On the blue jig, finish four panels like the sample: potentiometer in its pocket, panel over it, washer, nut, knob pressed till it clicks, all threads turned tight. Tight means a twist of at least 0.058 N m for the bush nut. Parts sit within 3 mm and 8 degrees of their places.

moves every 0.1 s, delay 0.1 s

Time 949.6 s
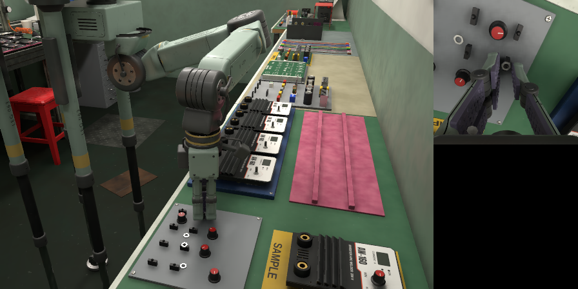C526 R494607393500600500495500600010e521538479

hold
R500499500500500500497
hold
R500500500
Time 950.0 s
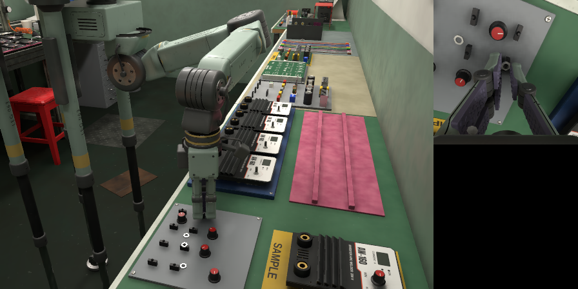C526 R494607393500600500495500600010e521538479

hold
R500497500
R501486500
R502474502500498500500e501499503
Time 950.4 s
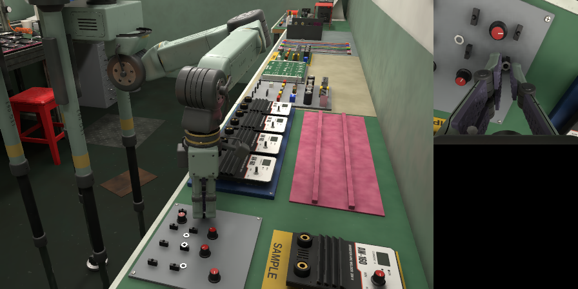C526 R494605393500600500495500600009e521537479

R507468508500493500500e504502509
R514472515500486500500e503496517
R522480524500478500500e503490528
R528489531501472500500e507500534
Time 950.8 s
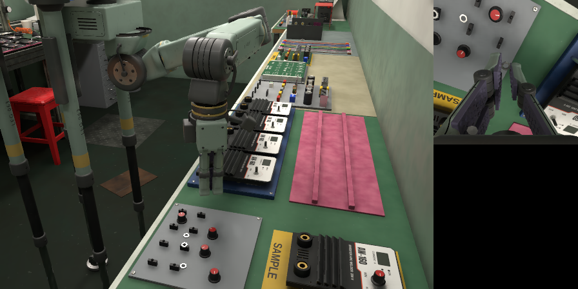C526 R500593399500600500476501597009e522535486

R532496534501468500500e509509537
R534500536500466500500
R534500536500466500500
R532501535501468500500
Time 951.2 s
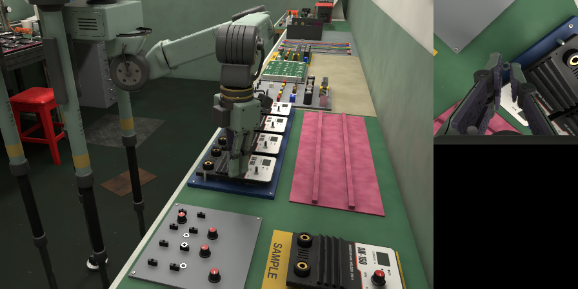C526 R513592413500600499434501575009e524536503

R529505531501471500500
R523508525500476500500
R514510516500485500500
R507510508500493500500
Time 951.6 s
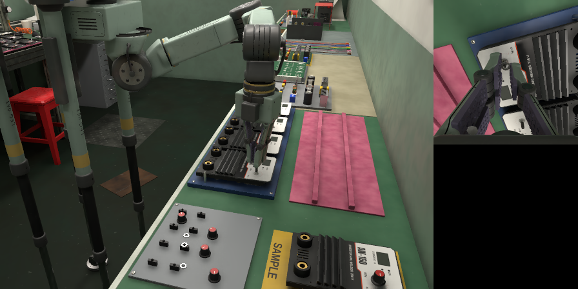C526 R523595424500600500412500548009e523535515

R502507502
hold
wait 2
R500501499
R500502499501500500500
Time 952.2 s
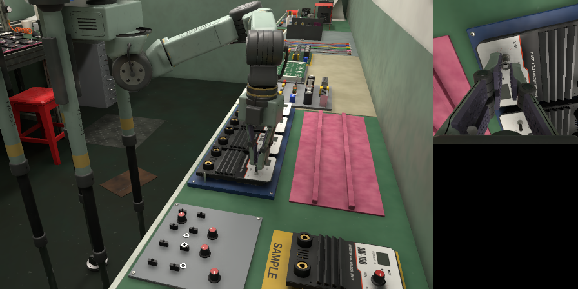C526 R524597425500600500412500547009e524536515

R500504499
R500504500
R500505500
R500505500
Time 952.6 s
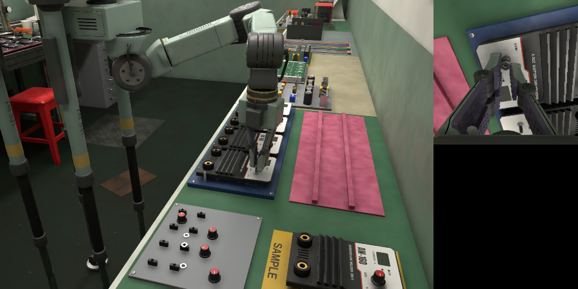C526 R524598424500600501412500547009e524536514

R500505500
R500505500
R500505500
R500505500
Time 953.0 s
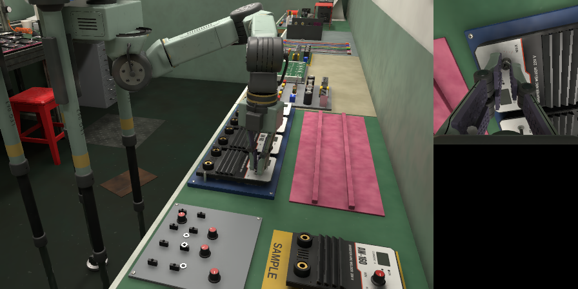C526 R524601424500600501412500547009e524537514

R500504500
hold
R500500500
hold
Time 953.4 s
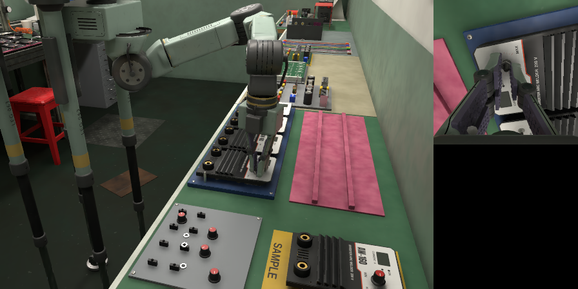C526 R524601424500600501412500547009e524537514

hold
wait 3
R500500500500500500507
hold
hold
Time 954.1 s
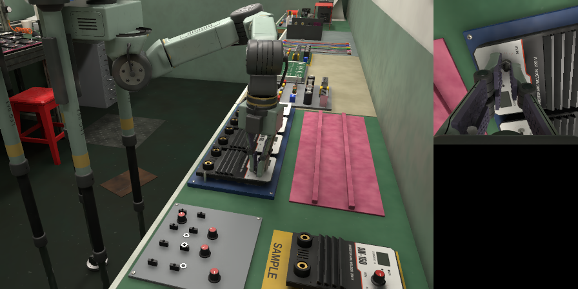C526 R524601424500600501412500547012e524537514

hold
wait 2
R500500499
hold
R500500500500500500493
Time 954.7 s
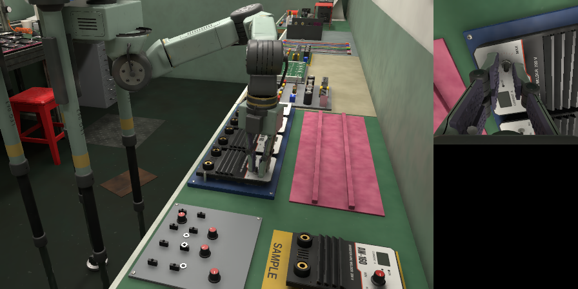C526 R524601424500600501412500547017e524537514

hold
R500500500
hold
R501500499500511500500
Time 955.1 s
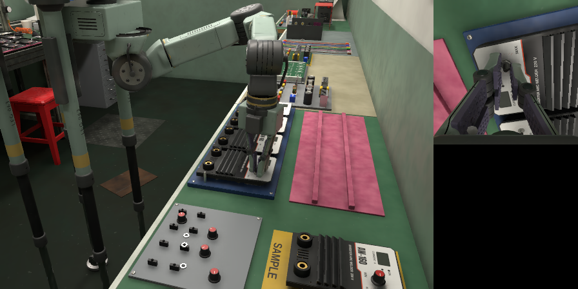C526 R524601424500600501412500547010e524537514

R502501499500534500500
R502501498499553500500
R502501497500560500500
R501501497500560500500
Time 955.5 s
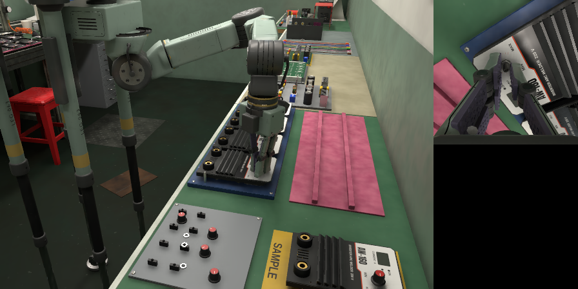C526 R524601424500600500447500585010e526542514

R501502497500561500500
R500502497500560500500e504516497
R500502497500561500500
R499502497500560500500
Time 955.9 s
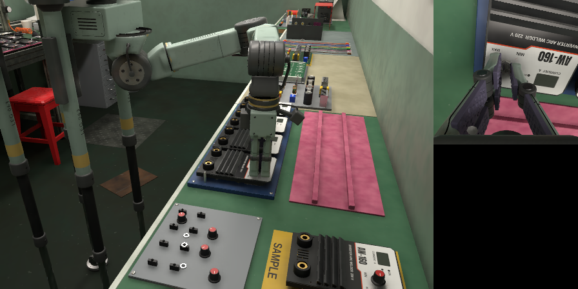C526 R525602422500600500531500595010e527548512

R499502498500561500500
R498502498500562500500
R498502499500560500500
R497502499500560500500e502512497
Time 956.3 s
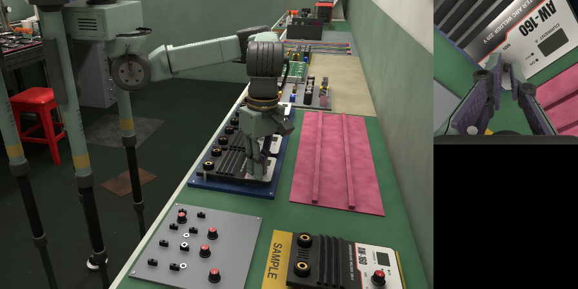C526 R524602421500600500593500536010e528552511

R497502500500560500500
R498502501500560500500
R498502502500560500500e500499502
R498503502500560500500e499494503
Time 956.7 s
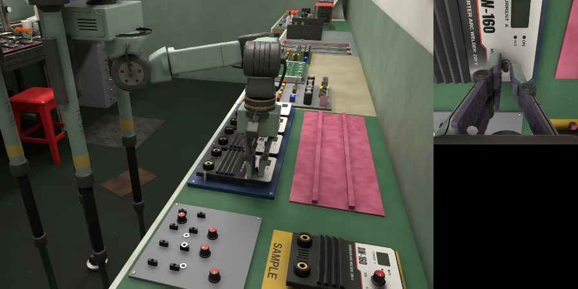C526 R522602421500600500588500453010e529555510

R499502502500561500500
R499502503500562500500
R500502503500561500500
R501503503500553500500e499494504
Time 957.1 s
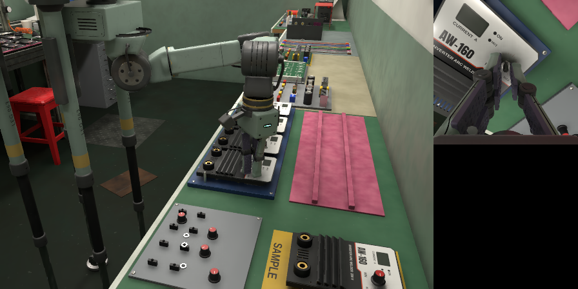C526 R521602422500600500520500402010e529556511

R501503502500538500500
R501502501500525500500
R501502501500521500500
R501502501500520500500
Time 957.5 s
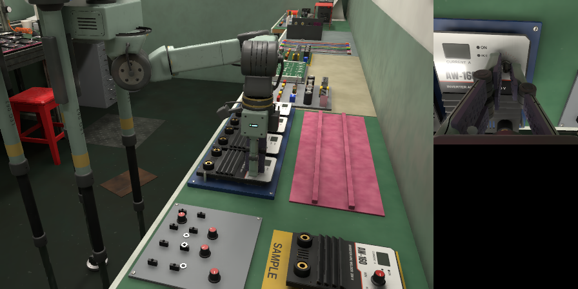C526 R522602423500600500468500405010e528554512

R501502501500520500500
R501502501500527500500
R502502502500542500500
R502502502500555500500
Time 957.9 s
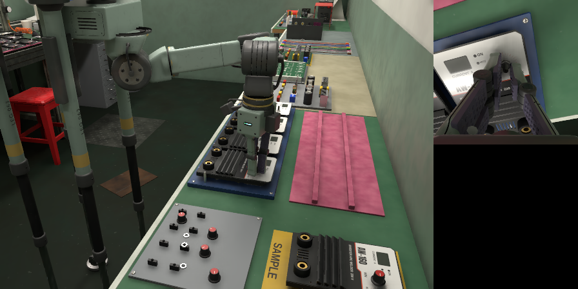C526 R522602424500600500436500423010e529556513

R503503502501560500500
R503502501501551500500
R502502501500526500500
hold
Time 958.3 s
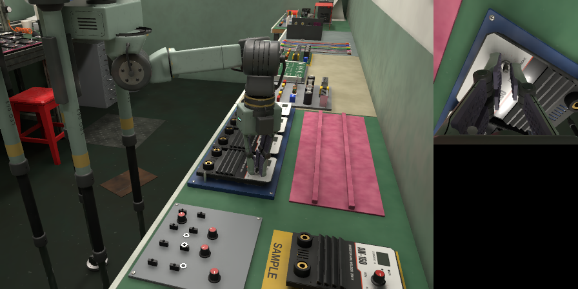C526 R523602424500600500401500487010e529558513

hold
R500500500500500500500
hold
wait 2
R500500500500500500507
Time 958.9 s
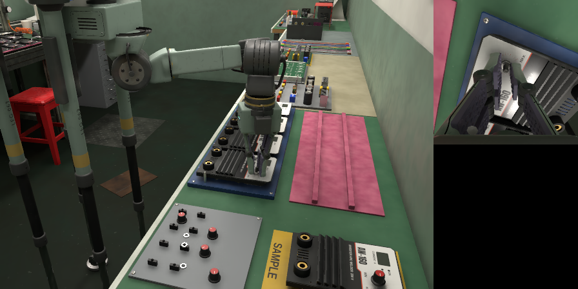C526 R523602424500600500401500490010e529558513

hold
hold
hold
R500501500500499500500
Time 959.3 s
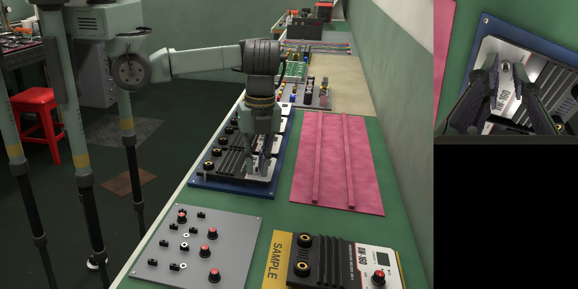C526 R523602424500600500401500490017e529558513

R500500500501482500500
R498500500501459500500e499489500
R497500499500444500500e496473503
R498500498500440499500
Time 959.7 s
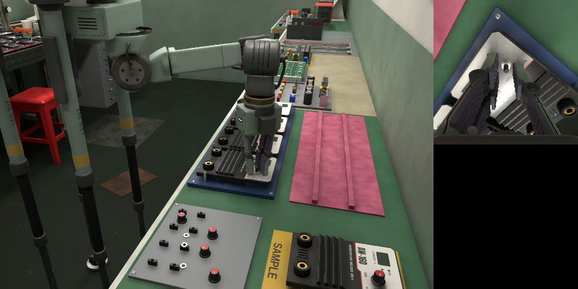C526 R522602424500600500417500444017e528553513

R499500498500440500500
R499500497499439500500
R500500497499440500500
R500500496500439500500
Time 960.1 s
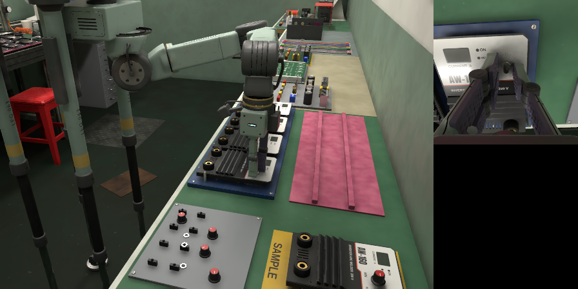C526 R522602423500600500501500400017e527546513

R500500496500439500500e498490497
R501500497500440500500e499494498
R502500498500439500500
R502500498500440500500
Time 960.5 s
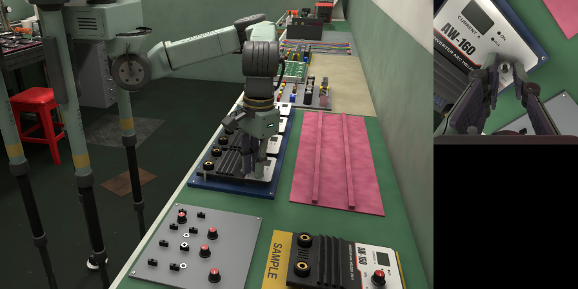C526 R522602422500600500569500428017e526542512

R502500499500439500500
R504500499500439499500
R504500500500441499500e497491500
R503500500499439500500e498495501
